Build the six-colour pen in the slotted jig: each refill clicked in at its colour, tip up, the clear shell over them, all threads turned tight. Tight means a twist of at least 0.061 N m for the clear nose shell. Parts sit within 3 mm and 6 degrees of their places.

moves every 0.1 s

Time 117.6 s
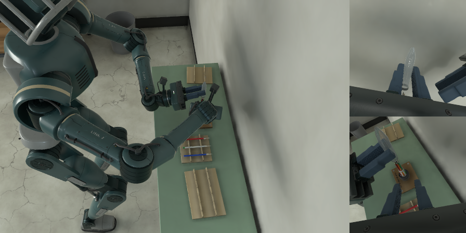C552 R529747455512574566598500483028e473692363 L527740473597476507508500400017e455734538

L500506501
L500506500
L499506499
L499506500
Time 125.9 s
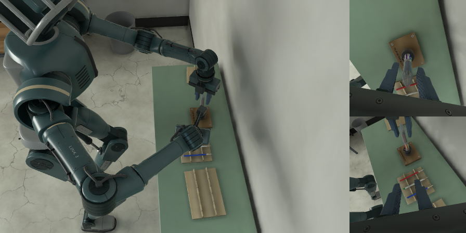C552 R516739424512574566598500482028e452689340 L526756473500600500591500458036e468719518

L499500500500446500500
L500500500501446501500
L500501500501447501500
L500500500500447500500
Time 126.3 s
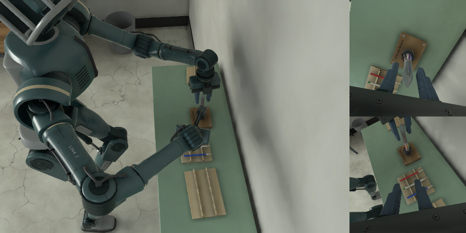C552 R516739424512574566598500482028e452689340 L526756473499600500594501534036e467722514

L500500500500447500500
L500500499500446500500
L500500499501446501500
L499500500501447501500
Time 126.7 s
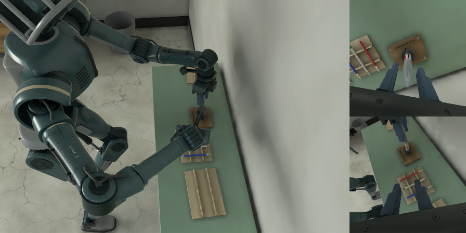C552 R516739424512574566598500482028e452689340 L526756473500600499552501585036e465725510

L500500500500447500500
L500500500500447500500
L500500500501446500500e498502496
L500500500501446501500e500499501
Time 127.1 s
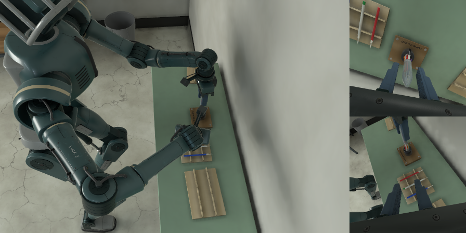C552 R516739424512574566598500482028e452689340 L526756473500600498469501595036e463727506

L501500500500446500500e500500501
L500500500500446500500e499501500
L500500500500450500500
L500500500500468500500
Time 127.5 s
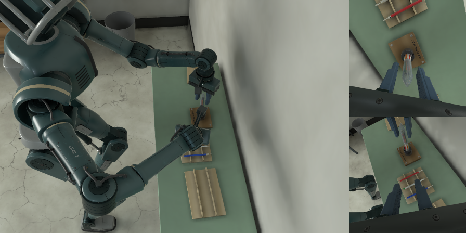C552 R516739424512574566598500482028e452689340 L526756473501600498416501555036e463727506

L500501500500488500500
L500500500
L500500500500500500496
hold
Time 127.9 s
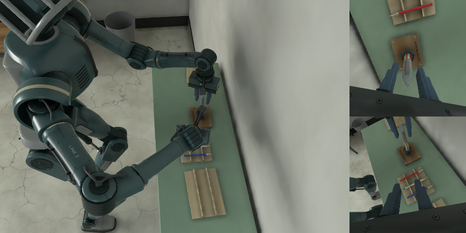C552 R516739424512574566598500482028e452689340 L526756473501600498407501538032e462727505

L500500500500500500496
hold
L500500500500500500496
hold
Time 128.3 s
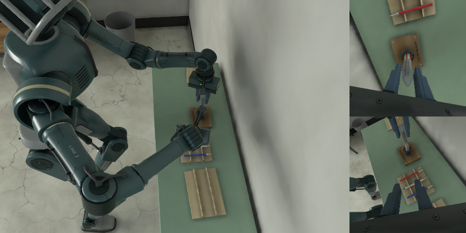C552 R516739424512574566598500482028e452689340 L526756473501600498407501537024e462727505

L500500500500500500496
hold
L500500500500500500496
hold
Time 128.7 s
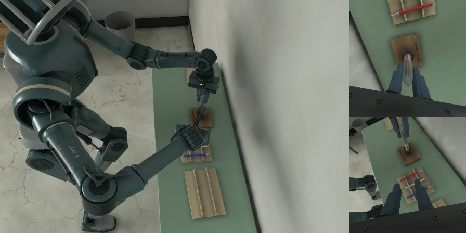C552 R516739424512574566598500482028e452689340 L526756473501600498407501537018e462727505

L500500500500500500496
hold
L500500500500504500496
L500500500500524500500
L500500500500545500500
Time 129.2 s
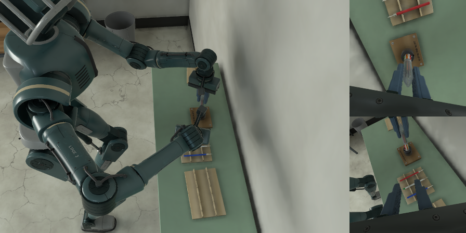C552 R516739424512574566598500482028e452689340 L526756473501600498413501549017e463727506

L500500500500555500500e507493515
L500500500500558500500
L500500501499558500500
L500500501499558500500
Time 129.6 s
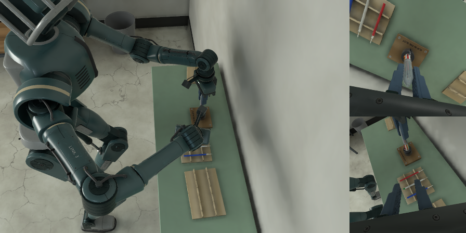C552 R516739424512574566598500482028e452690340 L526756473499600499477501597017e465724511

L500500500499558499500
L500500500500558499500
L500500500500558499500
L500500500500558500500
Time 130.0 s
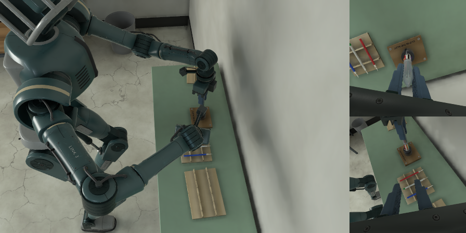C552 R516739424512574566598500482028e452690340 L526756473500600499547501588017e467721515

L500500500500558500500
L500500500499559500500
L500500500499558500500
L500500500500558500500
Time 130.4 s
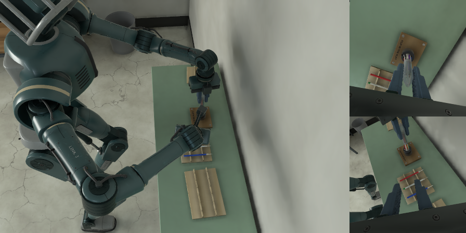C552 R516739424512574566598500482028e452690340 L526756473500600500597500524017e469718519

L500500500500558500500
L500500500500558500500
L500500501499558500500
L500500500500559500500
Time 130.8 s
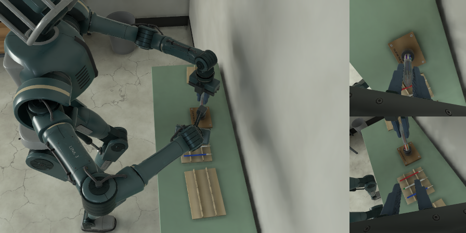C552 R516739424512574566598500482028e452690340 L526756473501600500576499436017e470715521

L500500500500558500500
L500500500500558500500
L500500501500558500500
L500500501500555500500
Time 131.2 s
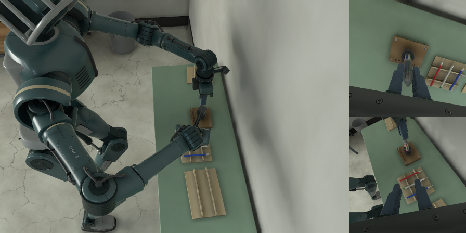C552 R516739424512574566598500482028e452690340 L526757473501600499503499400017e471712523

L500500500500535500500
L500500500500514500500
hold
hold
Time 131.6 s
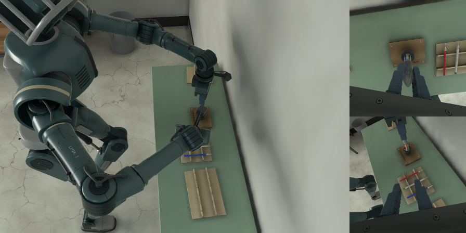C552 R516739424512574566598500482028e452690340 L526757473501600499472499404017e471711524

L500500501500500500511
hold
hold
hold
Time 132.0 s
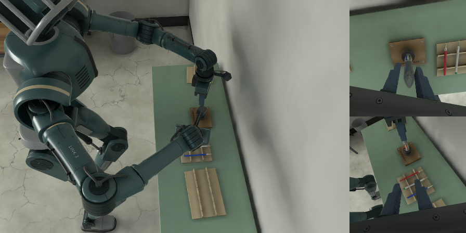C552 R516739424512574566598500482028e452690340 L526757473501600499472499404028e471711524

L500499499500496500500
L500499499500477500500e500499499
L500500500501456500500
L500501500501445500500
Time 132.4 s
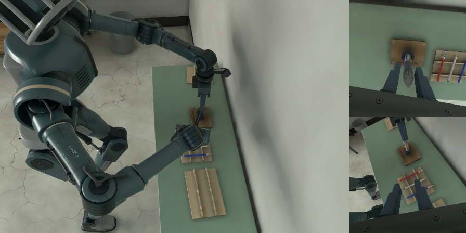C552 R516739424512574566598500482028e452689340 L526756473501600499503499400028e471712523

L500501500500442500500
L500500500500442500500
L499500500500442501500
L500500500500442501500
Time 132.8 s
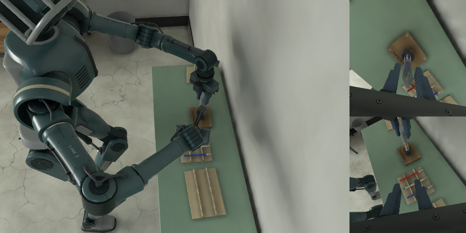C552 R516739424512574566598500482028e452689340 L526756473501600500569499427028e470715521

L500501500500442501500
L500500500501442500500
L499500500501445500500
L500499500500458500500
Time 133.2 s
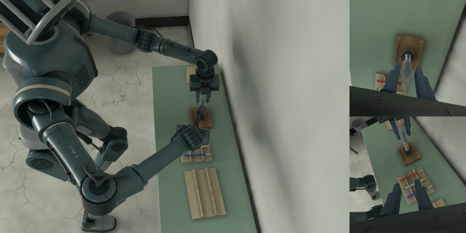C552 R516739424512574566598500482028e452689340 L526757473500600500600500502028e469718518

L500500500500517500500
L500501500
L500500500500517500500
L500500500
